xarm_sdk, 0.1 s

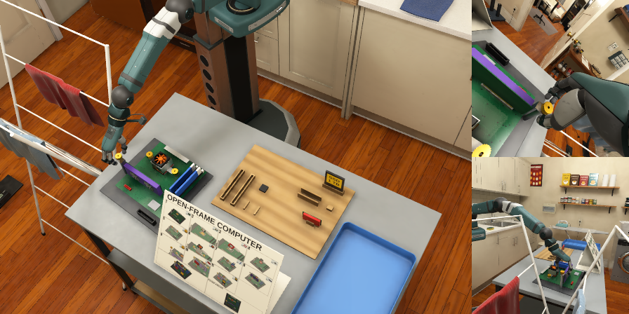R 204 -759 121, -1 -1 -100, 19 -98 1, 37, tips 16 21 124, 24 73 126, 7 73 125. Base. Camera 1333 -1025 1547, -47 32 -82, 67 74 -9
arm.set_servo_cartesian([203.7, -758.8, 121.3, 179.5, 0.8, 10.7])
arm.set_gripper_position(328)
arm.move_thumb(15.5, 20.9, 124.2)
arm.move_index(23.6, 73.1, 125.6)
arm.move_middle(6.5, 72.7, 125.2)
base.move(0.0, 0.0, 0.0)

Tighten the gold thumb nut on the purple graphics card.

arm.set_servo_cartesian([192.7, -759.9, 122.2, 179.7, 0.4, 9.7])
arm.set_gripper_position(329)
arm.move_thumb(15.6, 20.6, 124.2)
arm.move_index(23.6, 72.6, 125.7)
arm.move_middle(6.5, 72.8, 125.1)
